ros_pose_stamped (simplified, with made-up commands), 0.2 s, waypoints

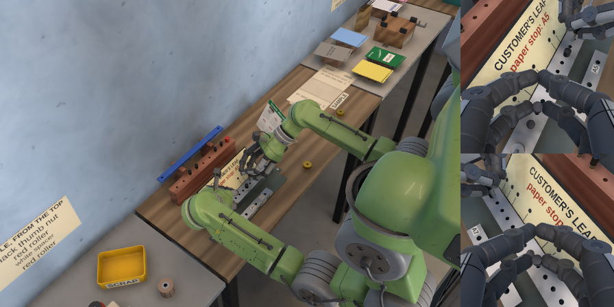R 537 -32 96, 38 59 -71, 85 -53 0, 0, tips 18 -7 146, 18 6 146, -18 11 147, -18 -12 147. L 536 81 96, 32 -63 -70, -89 -45 0, 0, tips 18 6 146, 18 -7 146, -18 -11 147, -18 13 147. Base. Camera 20 602 1078, 46 -50 -74, -77 -64 -5
right_pose: {position: {x: 0.5372, y: -0.0316, z: 0.0963}, orientation: {x: -0.810, y: -0.447, z: -0.333, w: 0.183}}
right_gripper: {position: 0.0000}
right_thumb: {thumb_x: 0.0184, thumb_y: -0.0074, thumb_z: 0.1458}
right_index: {index_x: 0.0184, index_y: 0.0059, index_z: 0.1458}
right_middle: {middle_x: -0.0184, middle_y: 0.0110, middle_z: 0.1469}
right_ring: {ring_x: -0.0184, ring_y: -0.0124, ring_z: 0.1473}
left_pose: {position: {x: 0.5360, y: 0.0814, z: 0.0963}, orientation: {x: 0.785, y: -0.485, z: 0.329, w: 0.201}}
left_gripper: {position: 0.0000}
left_thumb: {thumb_x: 0.0184, thumb_y: 0.0062, thumb_z: 0.1461}
left_index: {index_x: 0.0184, index_y: -0.0068, index_z: 0.1458}
left_middle: {middle_x: -0.0184, middle_y: -0.0111, middle_z: 0.1466}
left_ring: {ring_x: -0.0184, ring_y: 0.0125, ring_z: 0.1466}
base: {forward: 0.0000, left: 0.0000, turn_left: 0.000}

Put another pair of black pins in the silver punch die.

right_pose: {position: {x: 0.5358, y: -0.0317, z: 0.0877}, orientation: {x: -0.810, y: -0.447, z: -0.333, w: 0.183}}
right_thumb: {thumb_x: 0.0184, thumb_y: -0.0056, thumb_z: 0.1449}
right_index: {index_x: 0.0184, index_y: 0.0033, index_z: 0.1440}
right_middle: {middle_x: -0.0184, middle_y: 0.0041, middle_z: 0.1441}
right_ring: {ring_x: -0.0184, ring_y: -0.0053, ring_z: 0.1441}
left_pose: {position: {x: 0.5345, y: 0.0813, z: 0.0867}, orientation: {x: 0.785, y: -0.486, z: 0.327, w: 0.202}}
left_thumb: {thumb_x: 0.0184, thumb_y: 0.0041, thumb_z: 0.1451}
left_index: {index_x: 0.0184, index_y: -0.0034, index_z: 0.1442}
left_middle: {middle_x: -0.0184, middle_y: -0.0055, middle_z: 0.1446}
left_ring: {ring_x: -0.0184, ring_y: 0.0060, ring_z: 0.1444}
base: {forward: -0.0001, left: 0.0001, turn_left: 0.000}
